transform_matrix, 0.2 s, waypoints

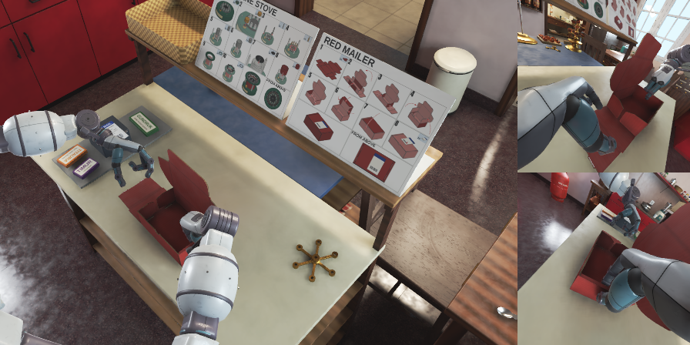R 605 -115 58, 0 0 -100, 13 99 0, 0, tips 24 46 152, 28 70 154, 9 56 79. L 628 224 76, -37 -70 -62, -88 48 -2, 46, tips 21 -10 153, 23 -98 146, 8 -54 93. Base. Camera 181 -788 1302, 47 45 -76, 69 -72 0
right matrix: -0.992 0.129 0.005 0.605 0.129 0.992 -0.001 -0.115 -0.005 0.000 -1.000 0.058; gripper: 0.000; thumb: 0.024 0.046 0.152; index: 0.028 0.070 0.154; middle: 0.009 0.056 0.079
left matrix: -0.312 -0.877 -0.367 0.628 -0.532 0.481 -0.697 0.224 0.787 -0.022 -0.616 0.076; gripper: 0.046; thumb: 0.021 -0.010 0.153; index: 0.023 -0.098 0.146; middle: 0.008 -0.054 0.093
base: 0.000 0.000 0.000

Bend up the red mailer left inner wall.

right matrix: -0.992 0.128 0.003 0.605 0.128 0.992 -0.001 -0.115 -0.003 -0.001 -1.000 0.056; thumb: 0.027 0.070 0.143; index: 0.029 0.048 0.143
left matrix: -0.407 -0.825 -0.393 0.626 -0.548 0.564 -0.617 0.229 0.731 -0.036 -0.682 0.078; gripper: 0.033; thumb: 0.023 -0.021 0.138; index: 0.025 -0.089 0.135; middle: 0.009 -0.055 0.094
